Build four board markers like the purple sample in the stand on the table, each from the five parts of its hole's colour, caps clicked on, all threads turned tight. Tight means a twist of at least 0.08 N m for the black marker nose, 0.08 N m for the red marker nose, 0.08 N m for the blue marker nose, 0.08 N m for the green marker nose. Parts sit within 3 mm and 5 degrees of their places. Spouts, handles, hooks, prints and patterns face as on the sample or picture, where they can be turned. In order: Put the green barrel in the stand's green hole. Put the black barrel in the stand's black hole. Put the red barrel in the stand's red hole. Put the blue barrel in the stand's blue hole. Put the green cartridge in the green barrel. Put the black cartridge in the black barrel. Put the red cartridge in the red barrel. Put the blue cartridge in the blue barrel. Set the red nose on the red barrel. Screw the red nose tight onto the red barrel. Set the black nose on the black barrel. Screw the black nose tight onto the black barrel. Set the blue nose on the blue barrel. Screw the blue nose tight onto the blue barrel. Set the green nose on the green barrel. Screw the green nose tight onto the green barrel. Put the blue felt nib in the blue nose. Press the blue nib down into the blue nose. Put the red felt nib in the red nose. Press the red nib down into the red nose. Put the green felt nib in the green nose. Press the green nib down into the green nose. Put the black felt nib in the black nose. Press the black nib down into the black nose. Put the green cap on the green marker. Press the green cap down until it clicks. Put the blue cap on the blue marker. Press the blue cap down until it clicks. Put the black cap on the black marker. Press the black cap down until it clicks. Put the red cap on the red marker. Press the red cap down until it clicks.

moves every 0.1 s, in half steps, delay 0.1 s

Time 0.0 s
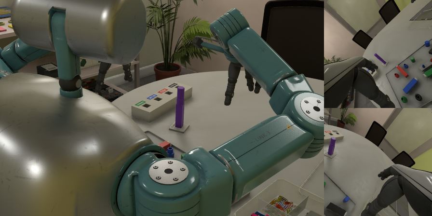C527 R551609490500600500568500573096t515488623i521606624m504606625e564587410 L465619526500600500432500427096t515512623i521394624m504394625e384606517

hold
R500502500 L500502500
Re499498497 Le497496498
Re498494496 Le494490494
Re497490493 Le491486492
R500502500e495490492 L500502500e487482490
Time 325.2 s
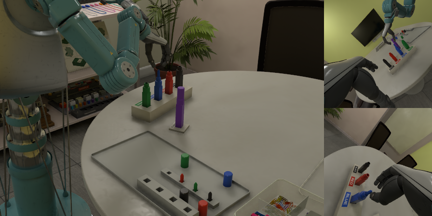C527 R496638620507600497589495546021t515529624i521565625m504566625e467620542 L470628701519597482428526564096t515512623i521394624m504394625e379591704

Ri500499500m500499500
Rm500499500
hold
hold
R519502507505500508500e509490501
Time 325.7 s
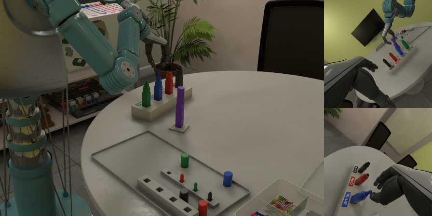C527 R496638620507600497589495546020t515529624i521564625m504565625e467620542 L470628701519597482428526564096t515512623i521394624m504394625e379591704

R536506515507500516500
R529510511504500512500
R510512504
R500510500
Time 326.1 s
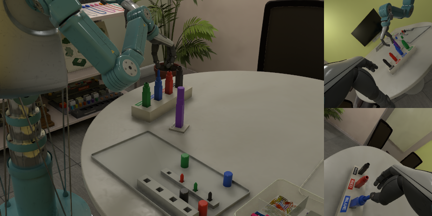C527 R501640622500600500589500546020t515529624i521564625m504564625e468619543 L470628701519597482428526564096t515512623i521394624m504394625e379591704

R498508499
R498508499
R500508500
R500510500
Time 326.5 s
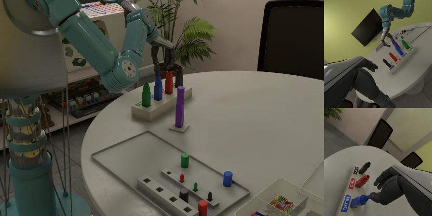C527 R500641622500600500589500546020t515530624i521564625m504565625e467619543 L470628701519597482428526564096t515512623i521394624m504394625e379590704

R500516500
R500520500t500499501
R499522497t500498501
R499524497
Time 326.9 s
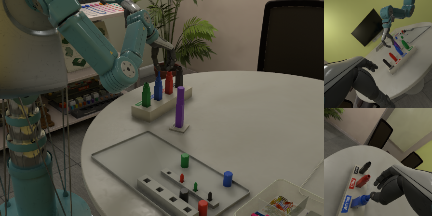C527 R500643622500600500589500546019t515531624i521564625m504564625e467619542 L470628701519597482428526564096t515512623i521394624m504394625e379590704

R501524498
R500520500t500497501
R498514499
hold
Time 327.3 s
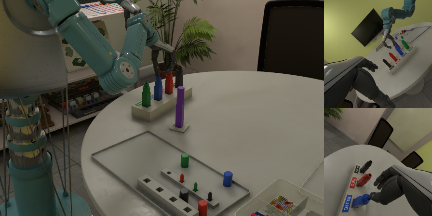C527 R500645622500600500589500546020t515529624i521564625m504564625e466620542 L470628701519597482428526564096t515512623i521394624m504394625e379591704

Rt500498501
hold
hold
R500490493
R500472484500502500500t500497500
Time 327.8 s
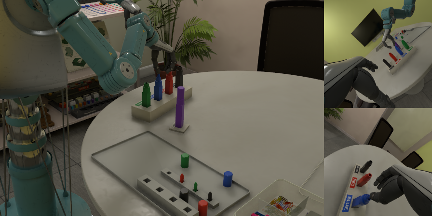C527 R500644621500600500589500546021t515529625i521564625m504564625e466620542 L470628701519597482428526564096t515512623i521394624m504394625e379591704

R508462456500506500500t500499500
R509466424500508500500t500501499
R513476395500512500500
R515486380500514500500
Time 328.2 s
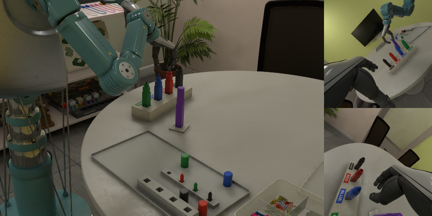C527 R502637606500600500592500540021t515529624i521564625m504564625e467617529 L470628701519597482428526564096t515512623i521394624m504394625e379590704

R515492376500516500500
R516496374500518500500e470446383
R516500374499520502500
R516504374497522501500
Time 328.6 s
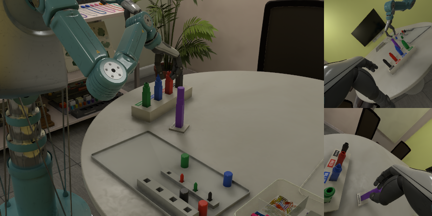C527 R506636579500600501596500528021t515529624i521564625m504564625e460606504 L470628701519596482428526564096t515512623i521394624m504394625e379591704

R516508374498522499500e427466420
R517510372498522499500
R515514371499522502500
R517518372497524501500
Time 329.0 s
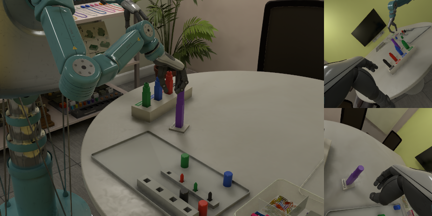C527 R509638553500600501599500513021t515529624i521564625m504564625e442601490 L470628701519596482428526564096t515512623i521394624m504394625e379590704

R517524372498524499500
R516528374498522499500
R515532376498522499500
R516538378498520499500e453496492
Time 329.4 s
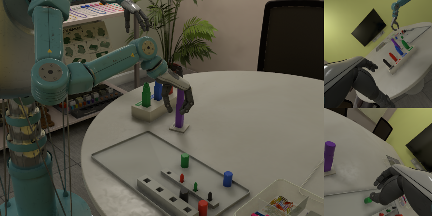C527 R512644526500600501600500496021t515529624i521564625m504564625e426603487 L470628701519597482428526564096t515512623i521394624m504394625e379590704

R515548383500520500500e465496495
R514558389498518499500
R511566406498516499500
R510570426498512499500
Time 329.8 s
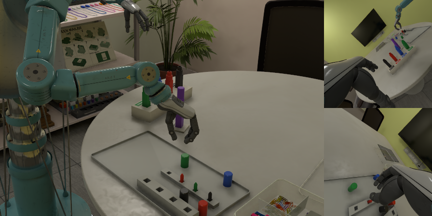C527 R515656502500600500599500483021t515529624i521564625m504564625e421603487 L470628701519597482428526564096t515512623i521394624m504394625e379590704

R508564453500508500500
R504554474500506500500
R502542489
R500532496498502499500
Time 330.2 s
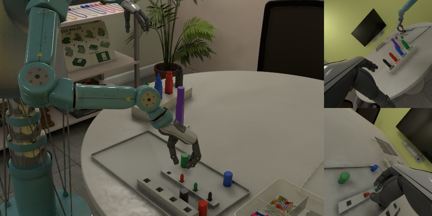C527 R516668495500600501598500478021t515529624i521564625m504564625e421606489 L470628701519597482428526564096t515512623i521394624m504394625e379590704

R500518500498502499500
hold
R500500500
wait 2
R499508502
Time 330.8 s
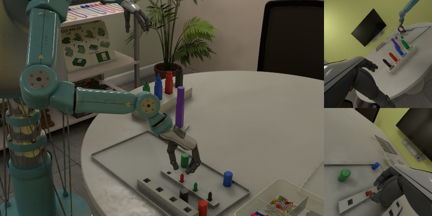C527 R516670495500600500597500478021t515529624i521564625m504564625e421608490 L470628701519597482428526564096t515512623i521394624m504394625e379590704

R499516502
R499524502
R499524502
R500522500
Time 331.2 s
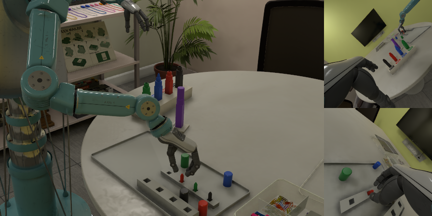C527 R516674495500600500597500477021t515529624i521564625m504564625e422609492 L470628701519597482428526564096t515512623i521394624m504394625e379590704

R501516498
R500510500
hold
hold
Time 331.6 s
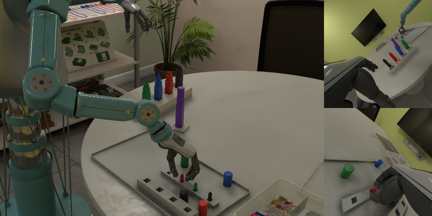C527 R516677495500600500597500478021t515529624i521564625m504564625e422610492 L470628701519597482428526564096t515512623i521394624m504394625e379590704

hold
Rt500504500i500496500m500495500
hold
Rt500504500i500496500m500494500
Rt500504500i500496500m500494500
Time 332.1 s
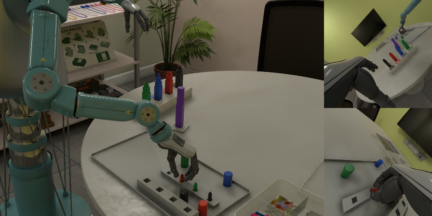C527 R516677495500600500597500478013t515532624i521561625m504559626e422610492 L470628701519597482428526564096t515512623i521394624m504394625e379590704

Ri500496500m500494500
Rt500504500i500495500m500494499
Rt500504500i500495500m500495499
Rt500502500i500495500
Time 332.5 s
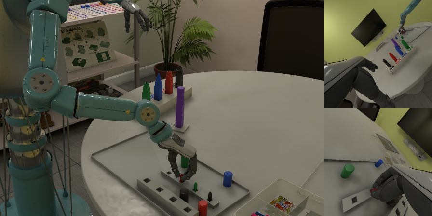C527 R516677495500600500597500478004t515536624i521556626m504553625e422610492 L470628701519597482428526564096t515512623i521394624m504394625e379590704

Ri500499500m500499500
R500500500t500506498i500497498m500499499
Rt501510497i499495498m500498499
Rt501507498i499496498
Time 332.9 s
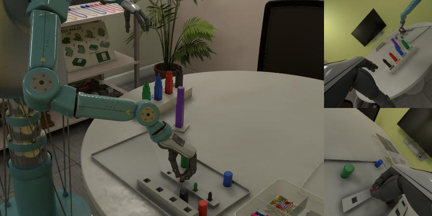C527 R516677495500600500597500478002t515537624i521555625m504552625e422610492 L470628701519597482428526564096t515512623i521394624m504394625e379590704

R500492500t501507498i499495498m500497499
R500476500
R498456508500498500500
R492434521500496500500
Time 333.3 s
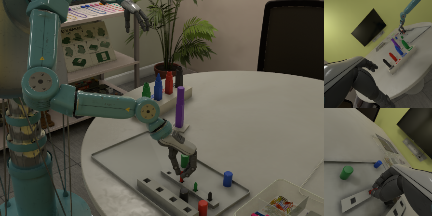C527 R516672496500600500598500478001t515537624i521555625m504552625e421609491 L470628701519597482428526564096t515512623i521394624m504394625e379590704

R482424545500492500500e482474480
R471426574500490500500
R463434595500486500500t501508497i500494498
R460446604501486498500t501509497i500493498m501497498
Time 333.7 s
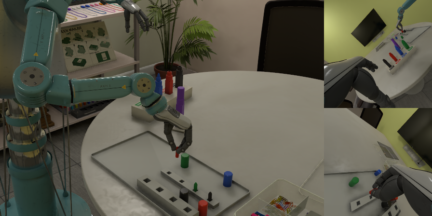C527 R510656510501600500599499485001t515537624i521555625m504552625e417605488 L470628701519597482428526564096t515512623i521394624m504394625e379590704

R458456610501484498500t501510497
R459462613503482499500e509508505
R462468615502482501500e525510506
R466472617500482500500e539516512
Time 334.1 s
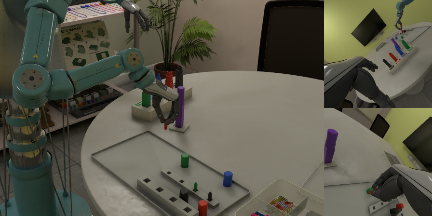C527 R502648534502600500600498498000t515538624i521554626m505552625e418607490 L470628701519597482428526564096t515512623i521394624m504394625e379590704

R472474619501480498500e553522521
R480476621501478498500e571524529
R488480624501478498500e587528542
R495482623501480498500
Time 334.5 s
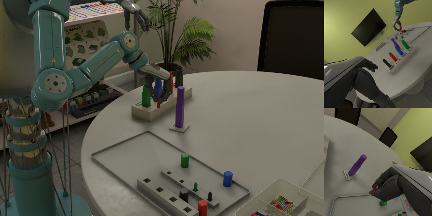C527 R497642560504600501599496513000t515538624i521554626m505552625e433613496 L470628701519597483428526564096t515512623i521394624m504394625e379590704

R501484625502480501500
R508486625502480501500
R515488624501480498500
R520490625501480498500
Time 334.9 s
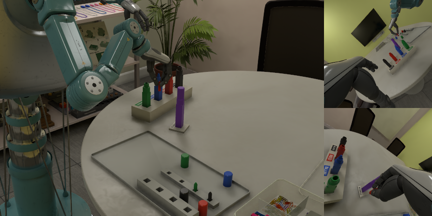C527 R499639586504600501596496526000t515538624i521554626m505552625e452620515 L470628701519597483428526564096t515512623i521394624m504394625e379591704

R522490626501482498500
R524492625503484499500
R524496622504484498500
R524500618502486497500
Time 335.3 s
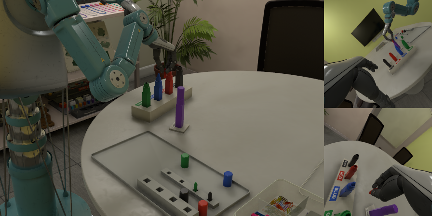C527 R504638613505600502592495538000t515538624i521555626m505552625e462623539 L470628701519597483428526564096t515512623i521394624m504394625e379591704

R520504606501488498500
R512508587503490499500
R506512562503494499500
R502518539503496499500
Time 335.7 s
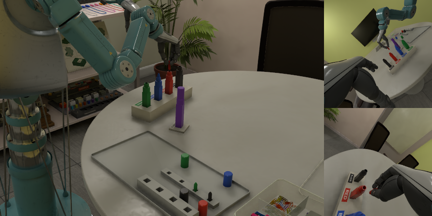C527 R507639632506600502589494544000t515538624i521555626m505552625e465622555 L470628701519597483428526564096t515512623i521394624m504394625e379591704

R502516520t501507498m500497499
R500508507t501506498i499495498
hold
hold
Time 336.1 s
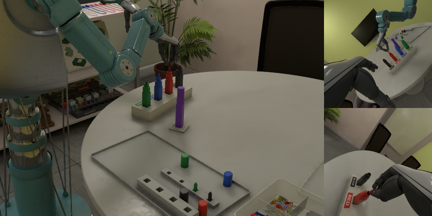C527 R507641635506600503589493545001t516537624i521554625m504552625e464622556 L470628701519597482428526564096t515512623i521394624m504394625e379591704

Rm500498499
hold
hold
R502502501499500502500
R501504503498500503500
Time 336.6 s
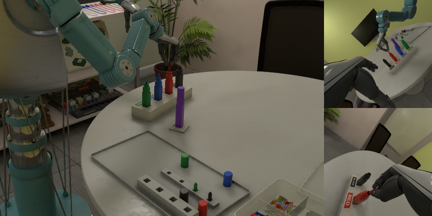C527 R507642635506600503589494545001t516537624i521555625m504552625e464622556 L470628701519597482428526564096t515512623i521394624m504394625e379591704

R501504503498500503500
R502506501
R500508500
R500510500
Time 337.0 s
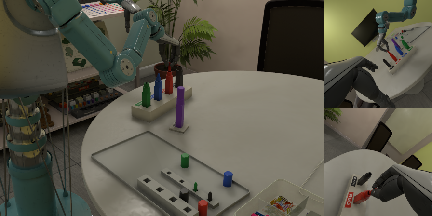C527 R507643635504600502589496545001t516537624i521555625m504552625e464622557 L470628701519597482428526564096t515512623i521394624m504394625e379591704

R500510500
R500510500
R500508500
R500508500
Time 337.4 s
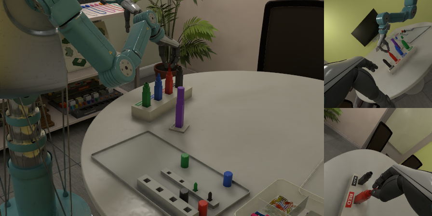C527 R507644635504600502589495545001t516537624i521554625m504552625e464622557 L470628701519597482428526564096t515512623i521394624m504394625e379591704

Rt500508498i500494498
R500500500t500510497i500493497m500497499
hold
hold
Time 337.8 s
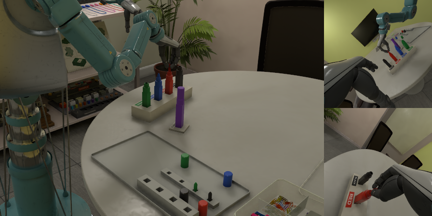C527 R507644635504600502589496545000t515538624i522554625m504552625e464622557 L470628701519597482428526564096t515512623i521394624m504394625e379591704

Ri499494498
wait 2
Rt501506499i499496499m500498499
R498502499t500501500i500499500m500499500
Rt500499500i500501500m500501500
R500498500t500499500m500502500
R500488500t500498499i500502499m500503499
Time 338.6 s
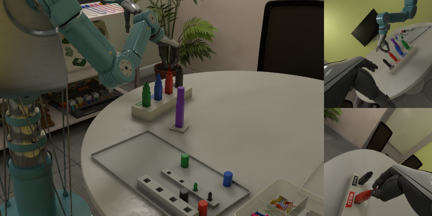C527 R507644635504600502589495545003t515536625i522556626m504552626e464622557 L470628701519597482428526564096t515512623i521394624m504394625e379591704

R500476500t500498500i500503500m500503500
R500470500t500493500i500508500m500512501
R500472500m500510500
R500484500t500496500
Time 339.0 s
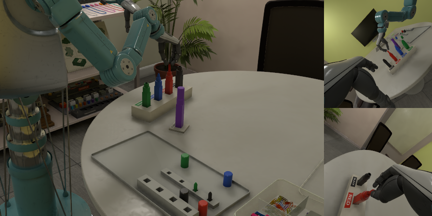C527 R507639635504600502589495545014t515532624i522561625m504561626e465621558 L470628701519597482428526564096t515512623i521394624m504394625e379591704

R500494500
hold
hold
hold
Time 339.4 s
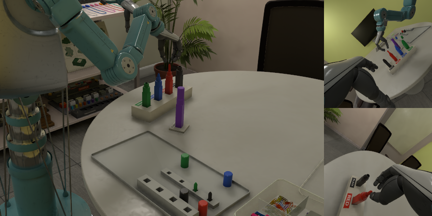C527 R507638635504600502589496545020t515529624i522564625m504565625e465621558 L470628701519597482428526564096t515512623i521394624m504394625e379591704

R518502509497500505500
R530504516495500509500
R523508512
R510510504
